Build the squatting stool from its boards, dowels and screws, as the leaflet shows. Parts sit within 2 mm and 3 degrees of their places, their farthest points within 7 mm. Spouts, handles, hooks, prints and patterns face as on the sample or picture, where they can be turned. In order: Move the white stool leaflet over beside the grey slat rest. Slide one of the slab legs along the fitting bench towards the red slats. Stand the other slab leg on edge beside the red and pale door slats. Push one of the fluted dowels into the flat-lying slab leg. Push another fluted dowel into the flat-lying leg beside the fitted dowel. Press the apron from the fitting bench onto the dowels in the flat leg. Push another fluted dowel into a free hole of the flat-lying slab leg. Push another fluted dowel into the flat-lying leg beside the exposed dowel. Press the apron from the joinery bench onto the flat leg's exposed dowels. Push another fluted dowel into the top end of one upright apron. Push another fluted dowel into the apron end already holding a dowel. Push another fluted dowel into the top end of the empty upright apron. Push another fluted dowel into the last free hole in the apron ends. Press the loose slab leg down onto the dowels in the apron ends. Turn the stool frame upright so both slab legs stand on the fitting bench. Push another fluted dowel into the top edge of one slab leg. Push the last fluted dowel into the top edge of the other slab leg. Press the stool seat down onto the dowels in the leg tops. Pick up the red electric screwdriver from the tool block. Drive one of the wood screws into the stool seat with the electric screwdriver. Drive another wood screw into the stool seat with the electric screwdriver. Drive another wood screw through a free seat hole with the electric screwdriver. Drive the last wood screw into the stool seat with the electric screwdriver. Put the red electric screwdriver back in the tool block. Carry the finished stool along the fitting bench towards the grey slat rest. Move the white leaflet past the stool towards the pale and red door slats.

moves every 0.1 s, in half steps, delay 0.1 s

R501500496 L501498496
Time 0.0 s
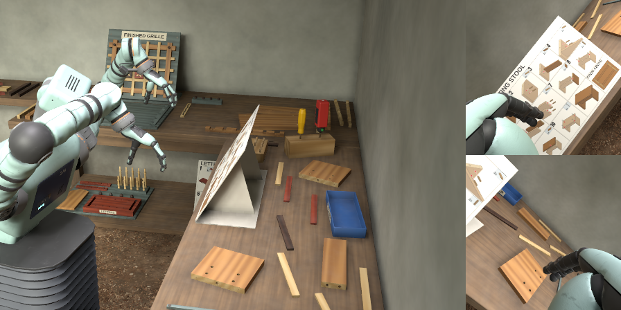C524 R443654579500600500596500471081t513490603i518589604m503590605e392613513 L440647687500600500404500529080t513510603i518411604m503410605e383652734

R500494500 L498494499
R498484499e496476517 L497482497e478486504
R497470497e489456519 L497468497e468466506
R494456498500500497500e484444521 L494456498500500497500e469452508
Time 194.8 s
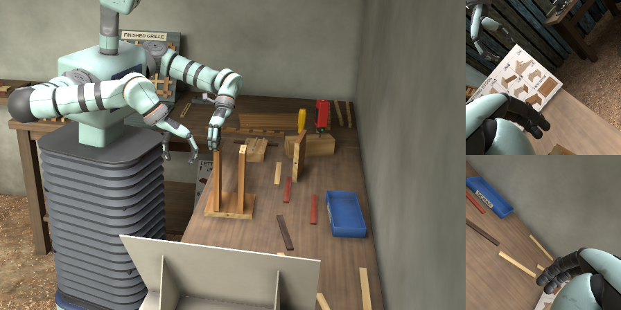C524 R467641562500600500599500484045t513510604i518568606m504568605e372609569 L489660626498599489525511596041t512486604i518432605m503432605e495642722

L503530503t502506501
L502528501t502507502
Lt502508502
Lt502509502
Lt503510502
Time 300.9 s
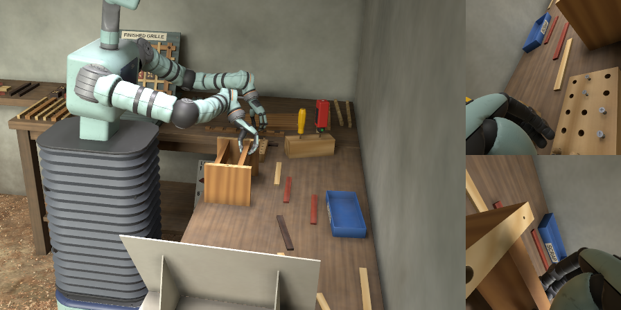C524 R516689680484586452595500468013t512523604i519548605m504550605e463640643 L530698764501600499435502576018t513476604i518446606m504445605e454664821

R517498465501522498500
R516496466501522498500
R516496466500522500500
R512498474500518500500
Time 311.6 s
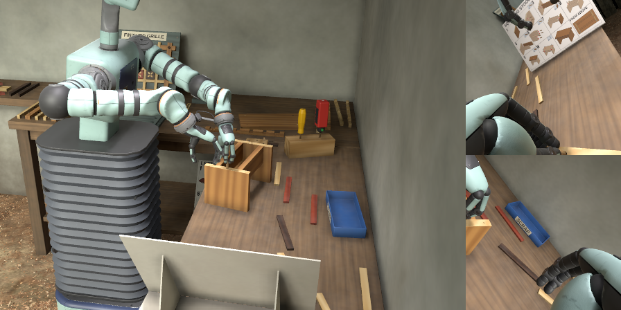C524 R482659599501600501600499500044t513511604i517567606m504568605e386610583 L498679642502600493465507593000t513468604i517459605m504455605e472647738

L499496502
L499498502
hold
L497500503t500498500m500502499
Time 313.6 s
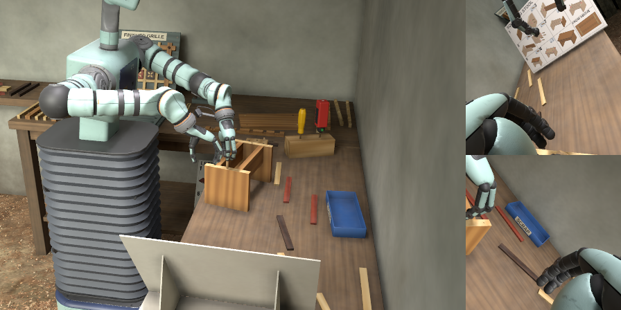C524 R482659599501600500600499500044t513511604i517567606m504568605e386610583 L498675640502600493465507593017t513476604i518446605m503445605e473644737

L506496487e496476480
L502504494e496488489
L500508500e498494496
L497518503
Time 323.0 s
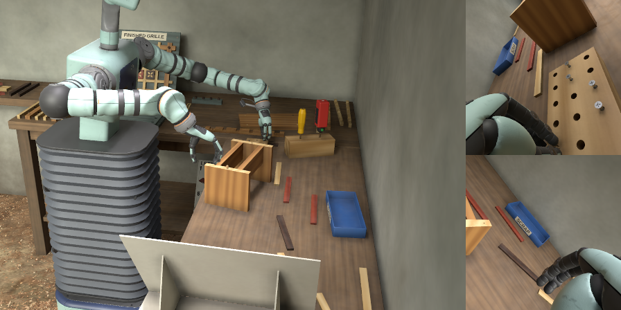C524 R482659599501600500600499500044t513511604i517567606m504568605e386611583 L537708762500600499465501594001t513468605i518454606m503454606e466654815

Lt500494497i499503497
Lt500492498i500503499m501505499
Lt500494499i500501499
Lt500495499
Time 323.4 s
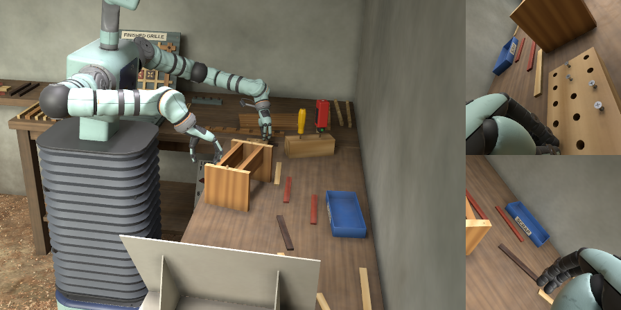C524 R482659599501600500600499500044t513511604i517567606m504568605e386611583 L537708762500600499465501594000t513466604i518457605m503454606e466654815

Lm500504498
hold
L497490500
L496482502
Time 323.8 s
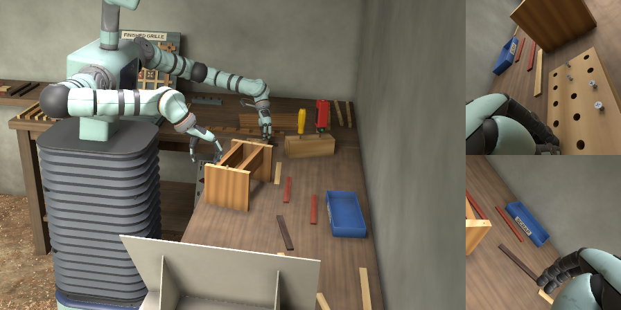C524 R482659599501600500600499500044t513511604i517567606m504568605e386611583 L537708762500600499465501594000t513466605i518457605m503454606e466654815

L497476503i500502499m500505497
L499470502t500495498i499503499m500504498
L497458500
L495448493e506470508
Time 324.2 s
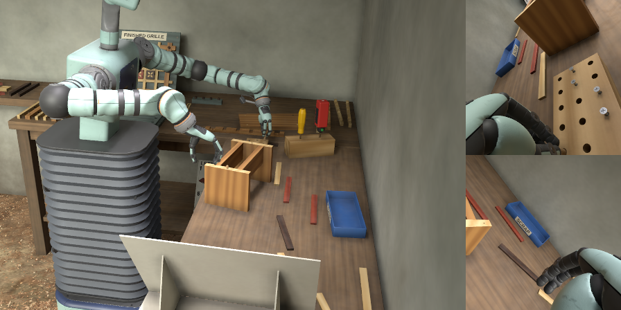C524 R482659599501600500600499500044t513511604i517567606m504568605e386611583 L537704762500600499465501594000t514466605i518457605m503455606e466652816

L489444467t500494498i500503499
L483446437498500499500
L477454419496500499500
L474460411
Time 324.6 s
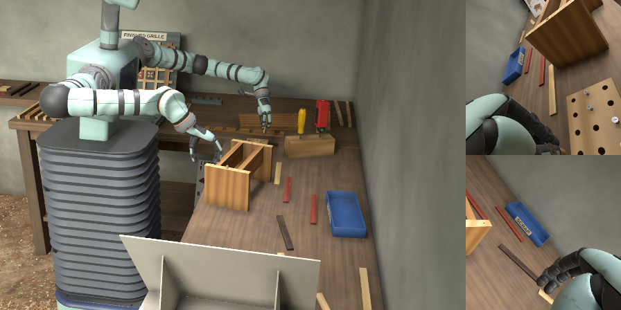C524 R482659599501600500600499500044t513511604i517567606m504568605e386611583 L535692755501600499465502594000t514466604i518458605m503455606e468646817

L473464410497500500500
L474464408
L475464410497500497500
L475462410
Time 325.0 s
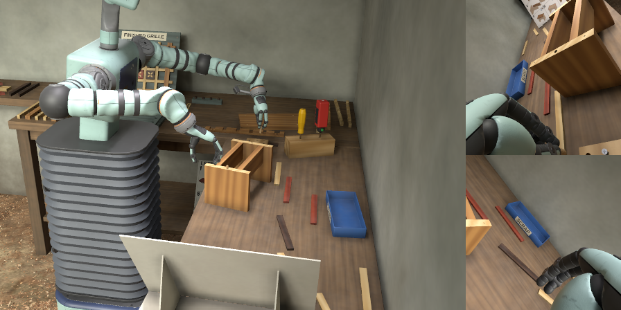C524 R482659599500600500600500500044t513511604i517567606m504568605e386611583 L530685734501600497465503594000t514466604i518458605m503455606e473644811

L473462410496500499500
L473464410
L474464411496500499500
L476466412
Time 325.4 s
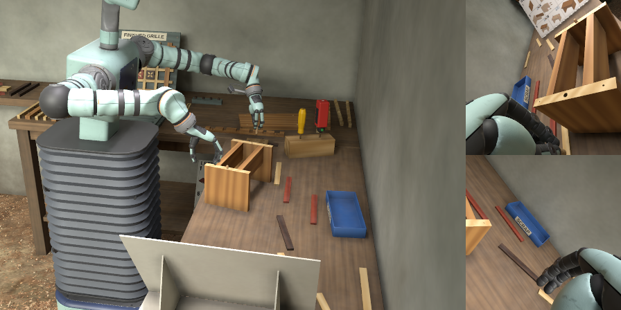C524 R482659599500600500600500500044t513511604i517567606m504568605e386611583 L524677714502600495465506594000t514465604i518458605m503455606e479642800

L478484422
L480504440
L488516468496500499500
L495520493
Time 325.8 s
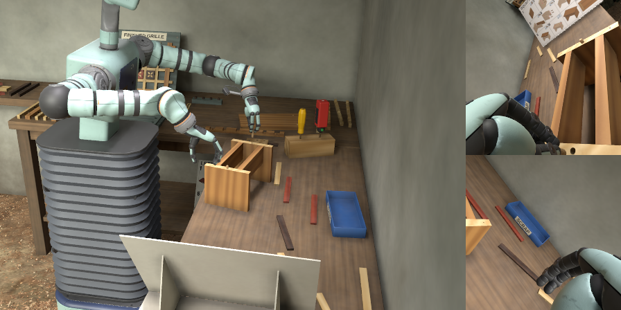C524 R482659599500600501600500500044t513511604i517567606m504568605e386611583 L520674696502600494465507593000t514465604i518458605m503455606e482640787

L499512504
L499502504
hold
hold
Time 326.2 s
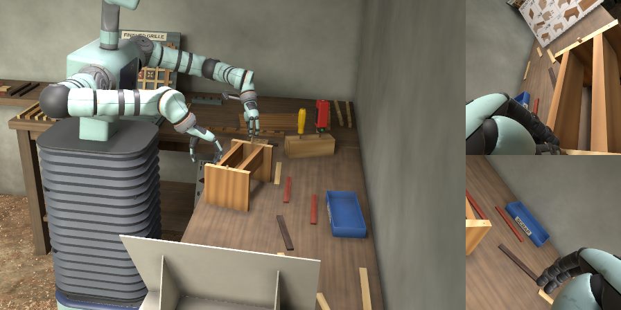C524 R482659599501600500600499500044t513511604i517567606m504568605e386611583 L520677695503600492465508593000t514466604i518457605m503455606e482643787

L498500506
L498502509
L499502507
L500500503
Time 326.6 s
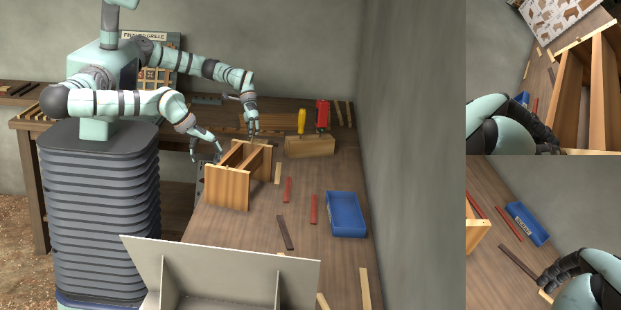C524 R482659599501600501600499500044t513511604i517567606m504568605e386611583 L520678695503600492465508593000t514466604i518457605m503455606e482643787

L500500500
L499500502
hold
hold
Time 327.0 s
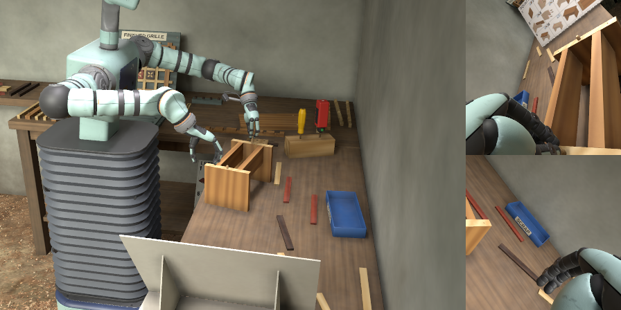C524 R482659599501600501600499500044t513511604i517567606m504568605e386611583 L520679695503600492465508593000t514466604i518457605m503455606e482644787

hold
L499498502
hold
L499498502
L497500503
Lt499498499i500500499m501501499
Lt499505500i500493500m500495499
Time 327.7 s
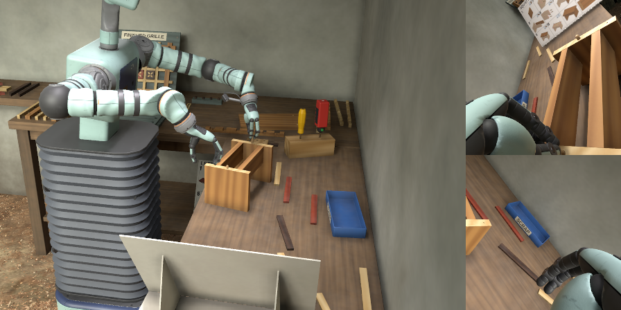C524 R482659599501600501600499500044t513511604i517567606m504568605e386611583 L520679695503600492465508593000t514465604i518458605m503455606e481644787

Lt499510500i500489500m500492499
Lt499511501i500489501m500492500
Lt500507500i499491500m501494500
Lt500503500i500497500m501498500
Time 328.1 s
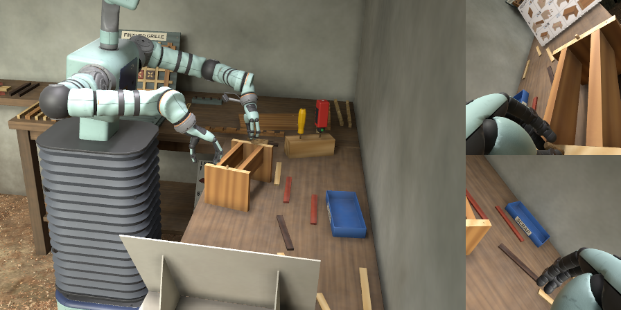C524 R482659599501600501600499500044t513511604i517567606m504568605e386611583 L520680695503600492465508593012t513473604i518448605m503448605e481644787

hold
hold
L499496502
L499492502
L499478502
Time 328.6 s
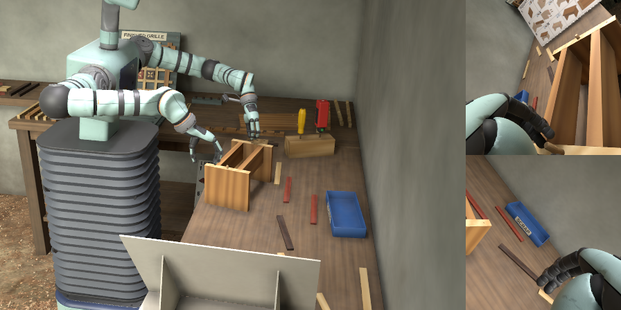C524 R482659599501600501600499500044t513511604i517567606m504568605e386611583 L520679695503600492465508593018t513476604i518445605m504446605e481644787

L500466500
L504472490
L507484480
L509494481
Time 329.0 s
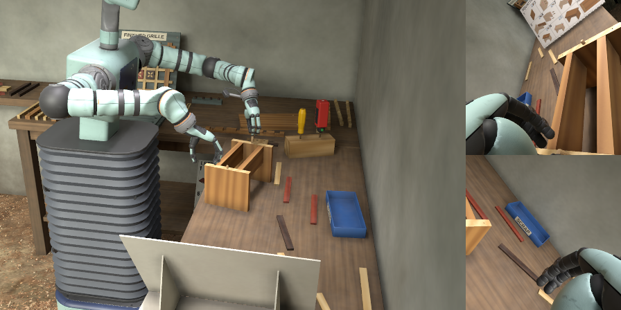C524 R482659599501600500600499500044t513511604i517567606m504568605e386611583 L521675694503600492465508593018t513476604i518445605m504446605e482641786

L505500488
L500506497
L497514503
L498524506
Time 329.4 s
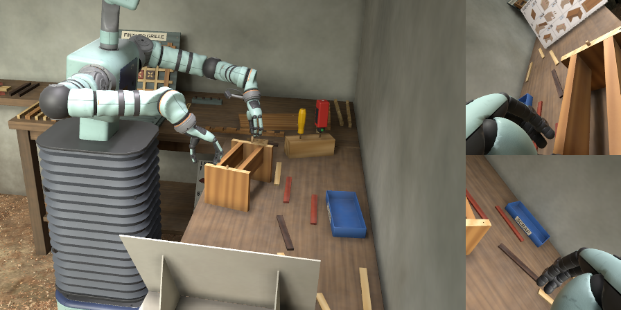C524 R482659599500600501600500500044t513511604i517567606m504568605e386611583 L522675691503600492465508593018t513476604i518445605m504446605e483641782

L498534506501500498500
L498538506
L498538506
L499532504t500503501
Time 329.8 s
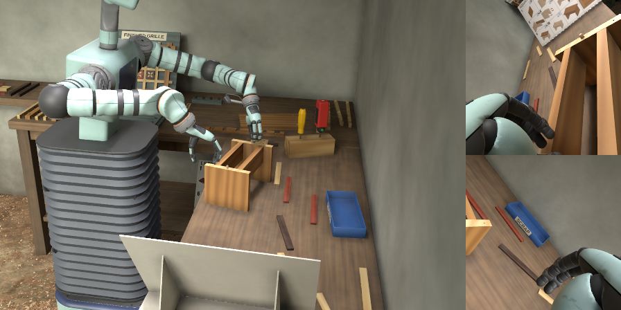C524 R481659599501600500600499500044t513511604i517567606m504568605e386611583 L522680691503600493465508593015t513473603i518445605m504446605e482644783

Lt500505502
Lt501507503
Lt502508503
R506498500 L504526501t502509503
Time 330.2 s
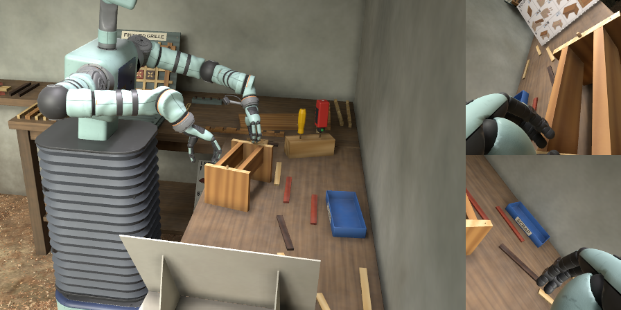C524 R481659599501600500600499500044t513511604i517567606m504568605e386612583 L521681692504600493465508593013t511471602i518445605m504446605e482645782

R512494508 L503516500t502510503
R522490517 L503502500t502511504
R537482530 L501478498t502511503
R550472546 L500454500t502510503
